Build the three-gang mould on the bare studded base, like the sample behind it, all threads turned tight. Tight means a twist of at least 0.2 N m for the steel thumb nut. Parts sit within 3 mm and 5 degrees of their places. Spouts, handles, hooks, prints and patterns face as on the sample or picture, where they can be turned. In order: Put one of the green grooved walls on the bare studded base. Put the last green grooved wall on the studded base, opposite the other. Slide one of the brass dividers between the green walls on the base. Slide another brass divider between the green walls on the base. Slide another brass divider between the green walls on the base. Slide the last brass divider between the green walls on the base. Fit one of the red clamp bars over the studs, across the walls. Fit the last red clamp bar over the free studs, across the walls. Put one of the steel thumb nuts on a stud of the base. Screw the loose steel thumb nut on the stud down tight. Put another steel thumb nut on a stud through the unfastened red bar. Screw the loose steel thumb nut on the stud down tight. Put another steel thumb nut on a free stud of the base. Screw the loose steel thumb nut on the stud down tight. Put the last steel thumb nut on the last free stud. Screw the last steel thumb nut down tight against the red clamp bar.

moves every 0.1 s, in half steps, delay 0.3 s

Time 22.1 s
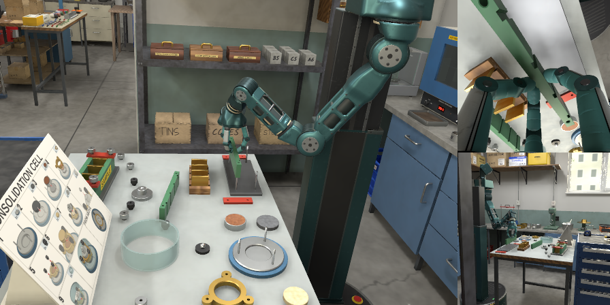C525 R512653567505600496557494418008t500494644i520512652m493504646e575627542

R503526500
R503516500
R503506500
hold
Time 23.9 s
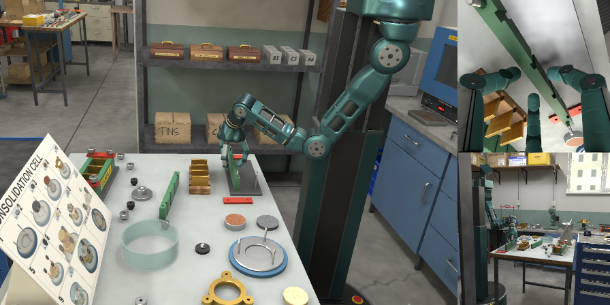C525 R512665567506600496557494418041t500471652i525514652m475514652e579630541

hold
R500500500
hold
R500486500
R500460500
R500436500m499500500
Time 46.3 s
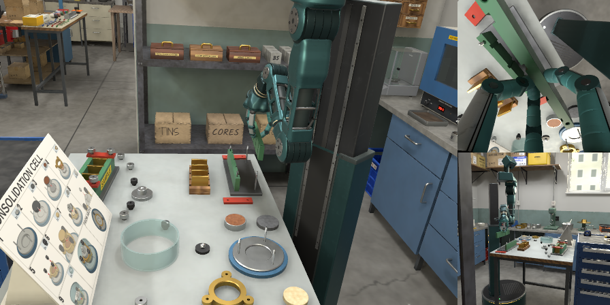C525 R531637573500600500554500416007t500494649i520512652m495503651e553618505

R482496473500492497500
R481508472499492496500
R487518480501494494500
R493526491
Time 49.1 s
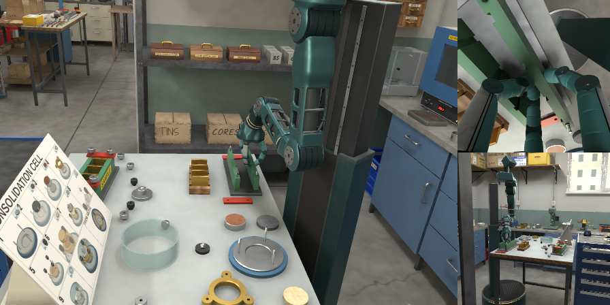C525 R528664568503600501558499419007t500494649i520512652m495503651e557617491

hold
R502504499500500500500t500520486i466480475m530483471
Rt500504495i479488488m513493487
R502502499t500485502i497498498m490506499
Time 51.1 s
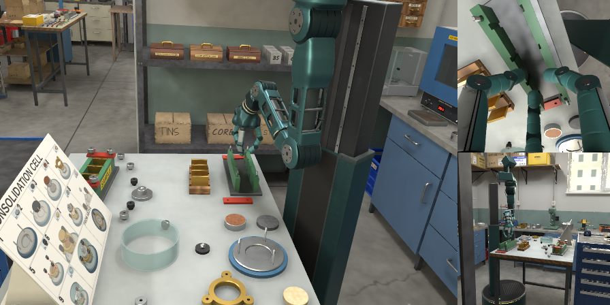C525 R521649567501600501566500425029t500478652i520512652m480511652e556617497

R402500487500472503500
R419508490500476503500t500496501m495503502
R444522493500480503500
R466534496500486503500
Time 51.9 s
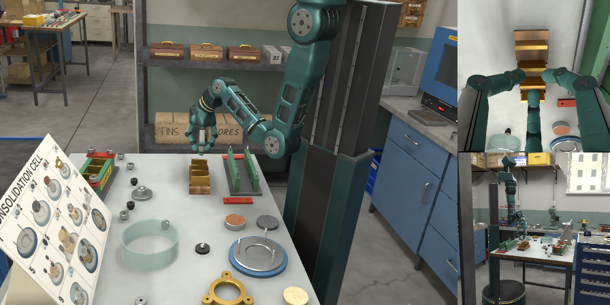C525 R484651562500600500590500456027t500478652i519511653m481511653e545617512

hold
hold
R502520499
R502538499
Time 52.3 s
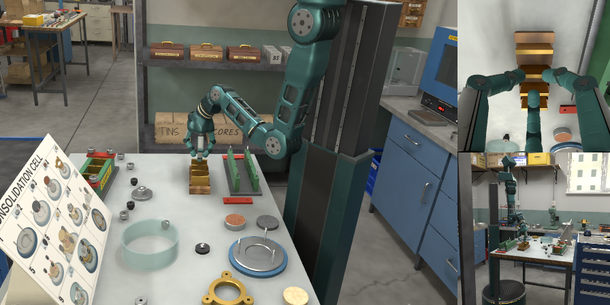C525 R484656562500600500590500456027t500478652i519511653m481511653e545617511

R502540499
R500530500
R500518500
hold
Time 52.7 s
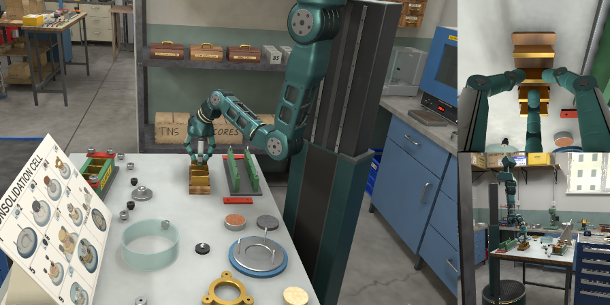C525 R484661562500600500590500456027t500478652i519511653m481511653e546617510

hold
Rt500502500i497498500m503498500
Rt500504500i495497500m505497500
Rt500504500
Rt500504501i495497500m505497500
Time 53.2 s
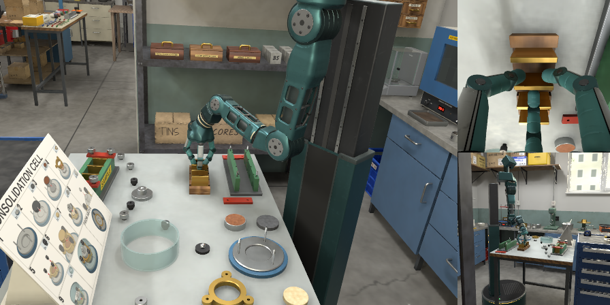C525 R484664562500600500590500456027t500478652i519511653m481511653e547617509

Rt500504501i495497500m505497500
Rt500505500i495497500m505497500
Rt500506499i499499499m501499499
Rt500506499i500500499
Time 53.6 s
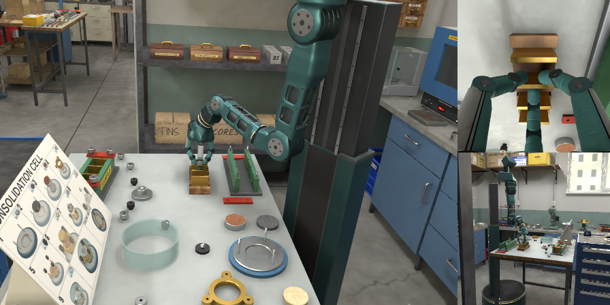C525 R484664562500600500590500456016t500483653i514508653m486508653e547617509

Rt500506499
Rt500501499i498499499m504498498
Rt500510494i484491491m519489489
Rt500521486i471483478m532482476
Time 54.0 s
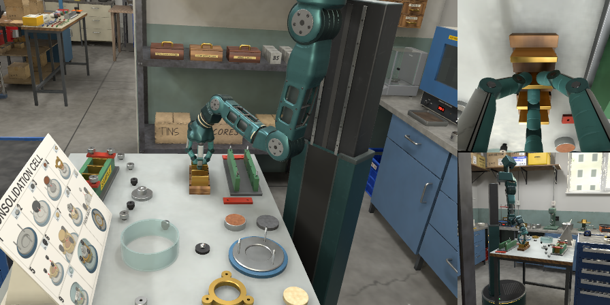C525 R484664562500600500590500456011t500489653i512507652m486508653e547617509

Rt500529479i466480468m539477464
Rt500525482i470483472m540477463
Rt500523484i469482471m540477464
hold
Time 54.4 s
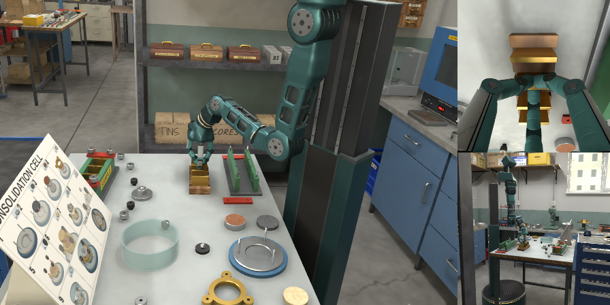C525 R484664562500600500590500456002t500493650i506503650m487508653e547617509

Rt500524482m538478466
hold
hold
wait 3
R500476500
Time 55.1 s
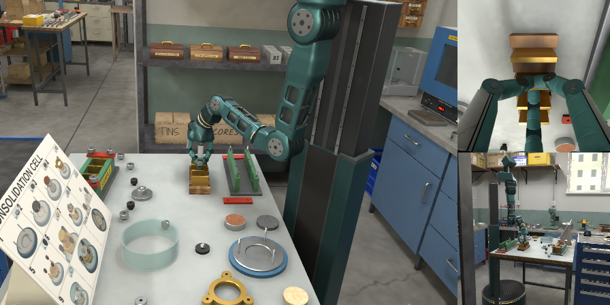C525 R484664562500600500590500456002t500494649i506503650m487508653e547617509

R500452500
R503434500
R510426500
R533430500
R557440499500498500500
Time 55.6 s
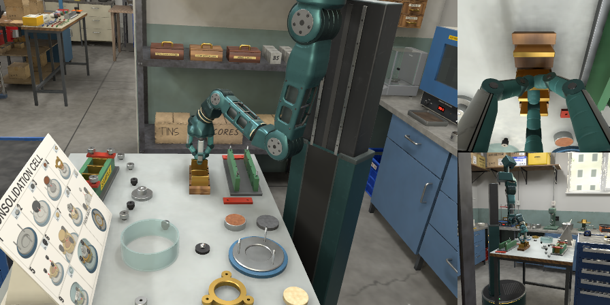C525 R484658562500600500590500456002t500494649i506503650m487508653e546617510

R584448498
R600454499499498498500
R606470499
R601486500499498498500
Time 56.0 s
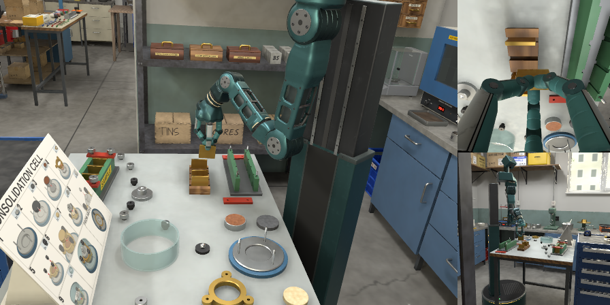C525 R493644562499600500590501457002t500494649i506503650m487508653e547617511

R590502499
R573514499
R548530501
R526542500
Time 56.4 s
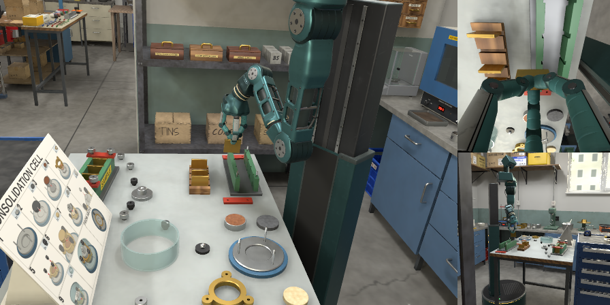C525 R514638562499600500591501458002t500494649i506503650m487508653e552618506

R510546500
R503538500
R500520500
R500506500
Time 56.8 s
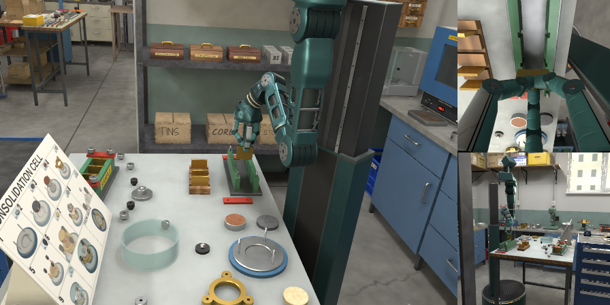C525 R523645562499600499591500458002t500494649i506503650m487508653e555618499

hold
hold
R500502500498498497500
R498504501494498495500
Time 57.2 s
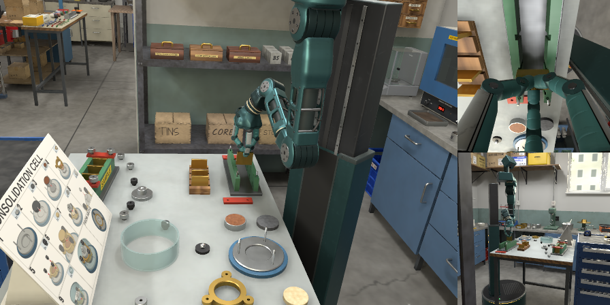C525 R523649562500600499591500458002t500494649i506503650m487508653e555617496

hold
R498500501
hold
hold
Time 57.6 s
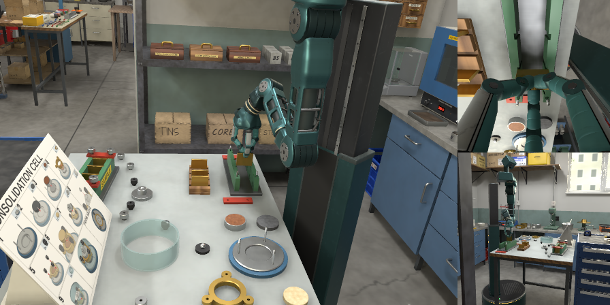C525 R523650562502600497591497459002t500494649i506503650m487508653e555618498

hold
hold
hold
R500500500
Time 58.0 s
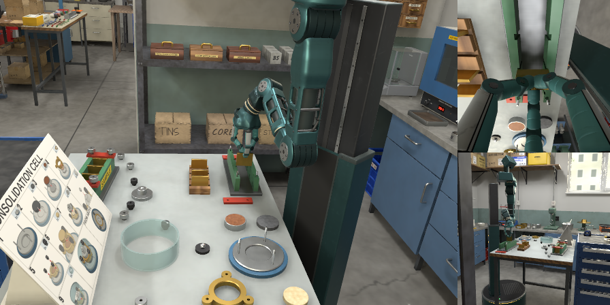C525 R523650562502600497591497459002t500494649i506503650m487508653e555618498

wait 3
R499506498499500498500
R499512498
R500514500499500498500
R500512500
R497512500
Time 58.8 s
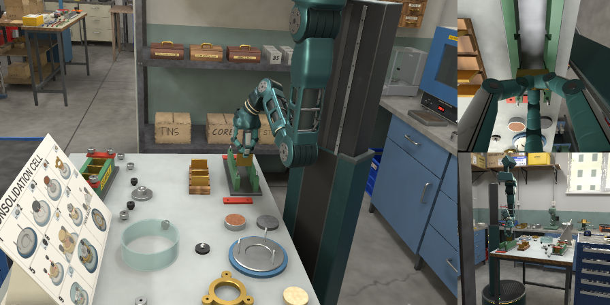C525 R523651562503600496591496459002t500494649i506503650m487508653e555618498

hold
hold
R502498499
R502500499
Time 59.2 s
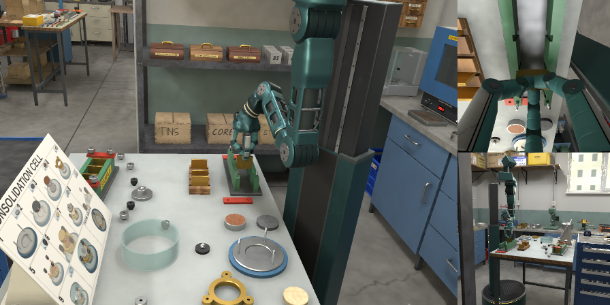C525 R523653562503600496591495459001t500494649i506503649m487508653e555618498

R500514500
R500530500
R500536500
R500536500
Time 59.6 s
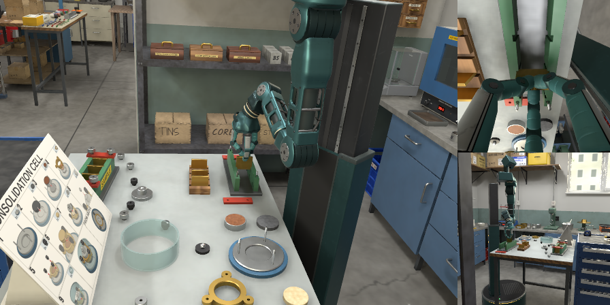C525 R523654562503600496591496459001t500494649i506503649m487508653e555617497

R502530499
R502522499
R500512500
hold
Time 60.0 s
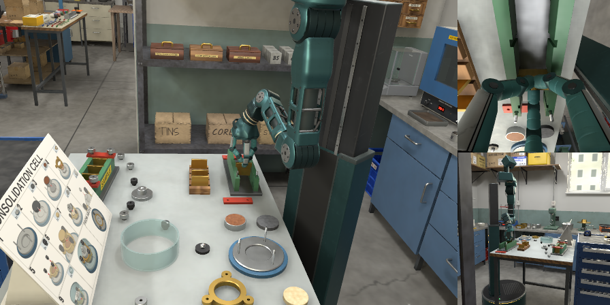C525 R523661562503600496591495459001t500494649i506503649m487508653e556617496

hold
Ri470483471
R500500500t500516489i478487481m530482477
R500498500t500500498i496497496m513493492
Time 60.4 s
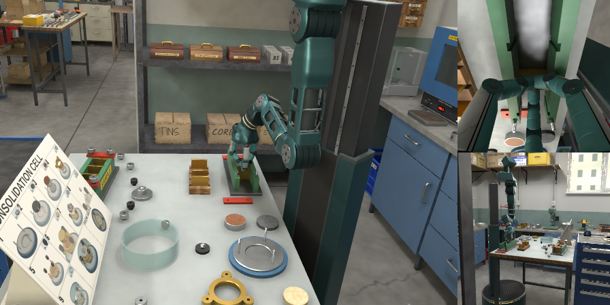C525 R523664562503600496591495459001t500494649i506503649m487508653e556617495

Rt500488502i509505502m498501499
R500498500t500487503i511506503m496502500
Rt500488504i511507504
Rt500494502i510506503
Rt500494502i509505503
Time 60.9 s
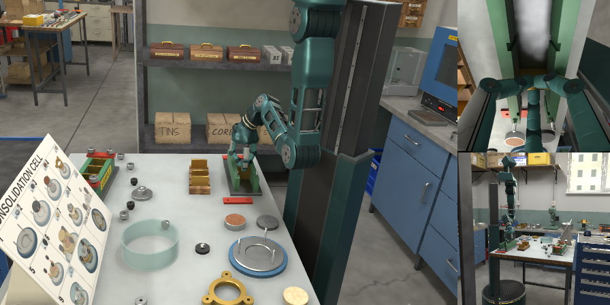C525 R523664562503600496591495459006t500491649i507504649m486508653e556617495

R500498500t500494502i510506503
R500478500i510506504
R498454501t500491502i512507503m498501500
R486442505503500500500t500492501i510506502
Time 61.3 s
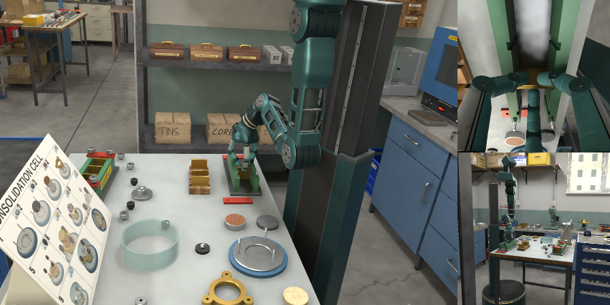C525 R523663562503600496591496459017t500483651i513507651m483510653e556617495

R468444507t500499500i500500499
R437454516502502503500t500502499i496498499
R408466525502502503500t500503499i495497499
R389480530502502503500
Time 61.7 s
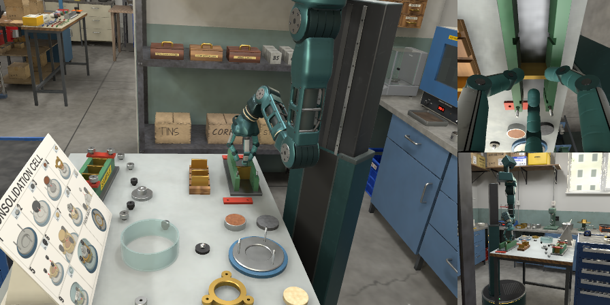C525 R522655562503600497591496459033t500475653i524514654m482511653e555617497

R386490532502502503500t500501500
R395498528
R412504523501502502500
R438518515
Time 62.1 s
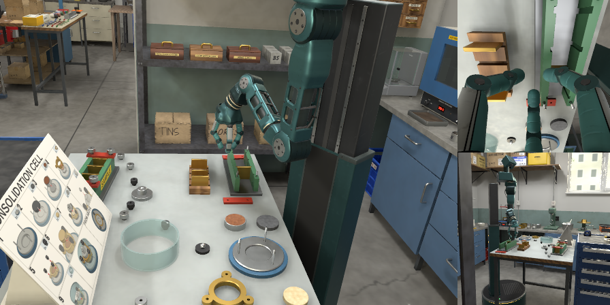C525 R505648567502600499591498458029t500477652i520512653m481511653e550617509

R460532511501502502500
R482540506
R494538502
R502524499
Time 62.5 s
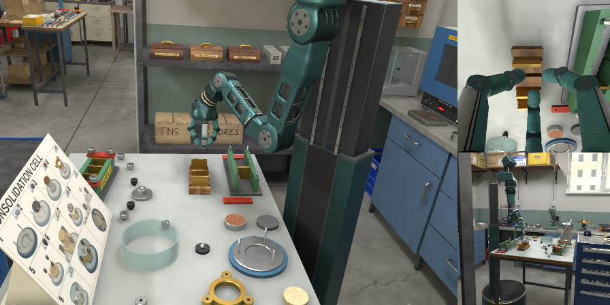C525 R486649572501600499590499457028t500478653i520511653m481511653e541615518

hold
hold
R500500500
R500504500
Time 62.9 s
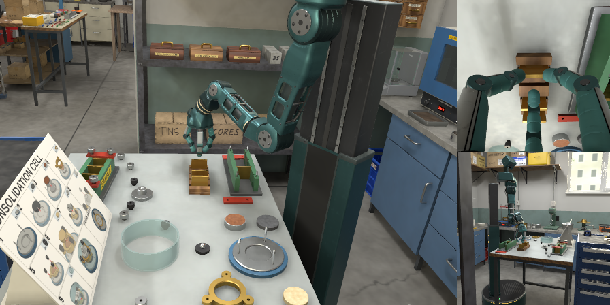C525 R483656573501600500590499456028t500478653i520511653m481511653e541615518

R500518500500500503500
R501534502
R503536500
R502528499
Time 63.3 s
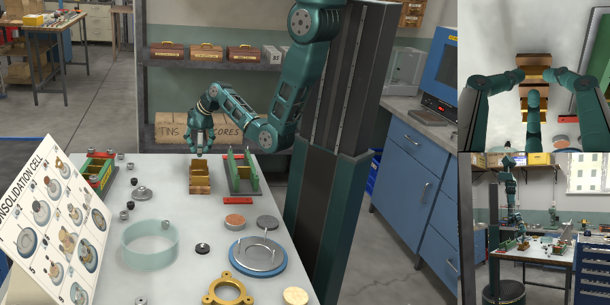C525 R483657573501600500590500456028t500478653i520511653m481511653e541616517

R500516500
hold
hold
Rt500503500i497498500m503498500
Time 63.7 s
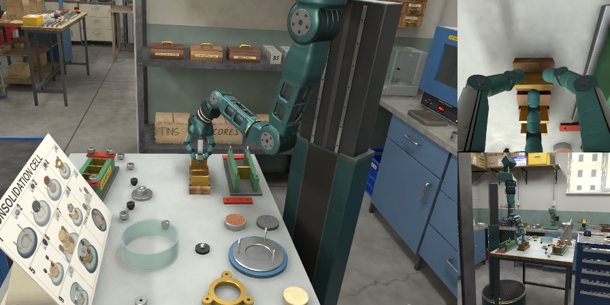C525 R483664573500600500590500456028t500478653i520511653m481511653e542616516

Rt500505500i495497500m505497500
Rt500505500
Rt500505500i495497500m505497500
Rt500505500i495497500m505497500
Rt500505500i495497500m505497500
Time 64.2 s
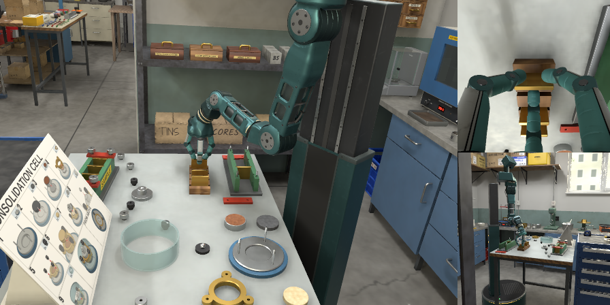C525 R483664573500600500590500456023t500480653i518510653m483510653e542616516

Rt500503500i495497499m501499499
Rt500499500i494497500
Ri494497499
Ri494497499
